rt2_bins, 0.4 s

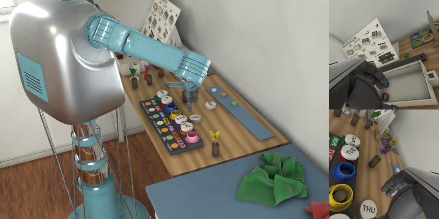R 385 -265 88, 0 0 -100, 86 51 0, 60, tips 15 10 124, 21 84 126, 4 84 125. L 471 399 243, 0 0 -100, -100 -8 0, 47, tips 15 -16 125, 21 -78 126, 4 -78 126. Base. Camera -688 -1311 983, 56 64 -52, 72 -69 -8

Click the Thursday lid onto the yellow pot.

0 138 129 108 127 127 141 96 128 128 128 128 128 128 128 128 128 128 128 128 128 128 128 130 128 128 128 128 128 128 128 128 128 128 128 128
